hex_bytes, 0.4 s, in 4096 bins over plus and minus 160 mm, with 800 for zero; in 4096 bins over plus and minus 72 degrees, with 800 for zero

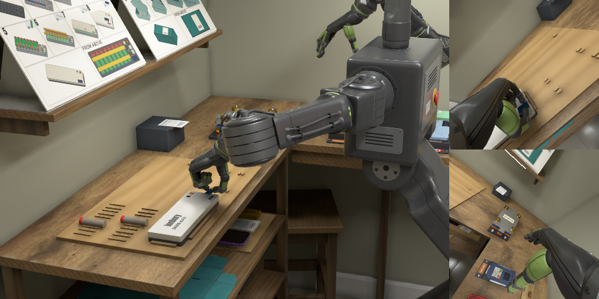R 331 454 2021, 0 100 0, -90 0 43, 96, tips 15 -12 123, 21 106 124, 4 106 125, -13 107 122, -28 104 102. L -56 681 1528, 0 100 0, 87 1 -50, 4, tips 18 -33 106, 19 -59 107, 6 -45 65, -10 -41 58, -22 -41 52. Base. Camera 721, -1 35 94, 100 3 0

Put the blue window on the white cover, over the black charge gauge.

80080080080080080000080080080080080080080080080080080080080080080078C8587FD80880671FFFF800800800800800800800800800800800800800800800800800800
